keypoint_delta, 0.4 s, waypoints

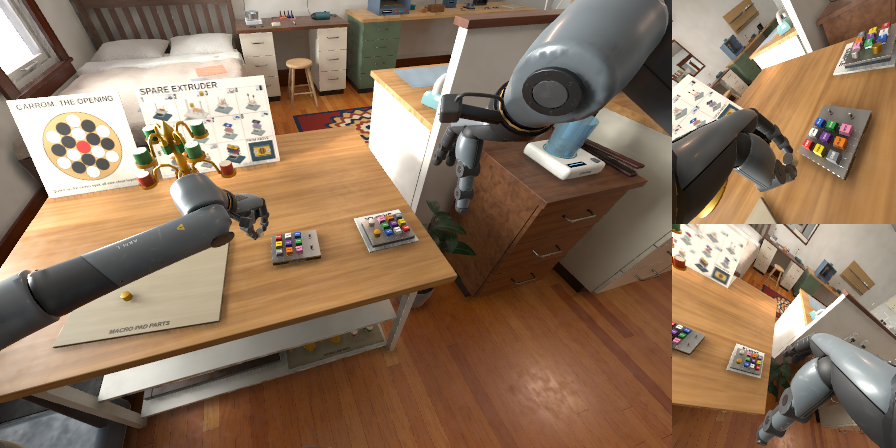R 183 262 351, 0 100 0, 7 0 100, 96, tips 17 -13 122, 29 106 123, 6 107 125, -18 107 121. L -200 518 481, 1 100 2, -32 3 -95, 5, tips 17 -30 123, 25 -60 125, 6 -44 72, -13 -40 64. Camera 1404, 0 72 69, 100 0 0

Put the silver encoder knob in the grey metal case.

R500500500 L600504496502500506498500496t501496499i500503498m500500500r500500500
